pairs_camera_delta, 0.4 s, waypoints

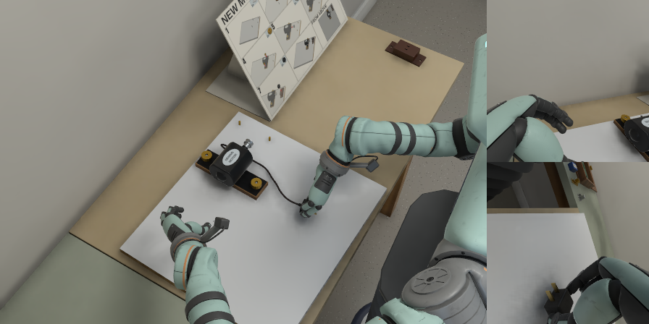R 138 97 1518, -34 41 85, -41 75 -52, 13, tips 13 22 104, 13 57 105, 5 38 53. L -100 113 1371, 34 -11 93, 88 39 -28, 50, tips 13 -8 104, 18 -70 105, 4 -71 105. Base. Camera 1336, 0 -58 -82

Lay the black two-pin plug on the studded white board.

R: position x=+0 y=+6 z=+7 rotation rx=+0.0 ry=-0.1 rz=-0.1 grip=-13 thumb thumb_x=+1 thumb_y=+16 thumb_z=-4 index index_x=+2 index_y=-15 index_z=-4 middle middle_x=+0 middle_y=+0 middle_z=+0 | L: position x=+0 y=+0 z=+0 rotation rx=-0.1 ry=+0.0 rz=+0.0 grip=+1 thumb thumb_x=+0 thumb_y=+0 thumb_z=+0 index index_x=+0 index_y=+0 index_z=+0 middle middle_x=+0 middle_y=+0 middle_z=+0 | base forward=+0 left=+0 turn_left=+0.0
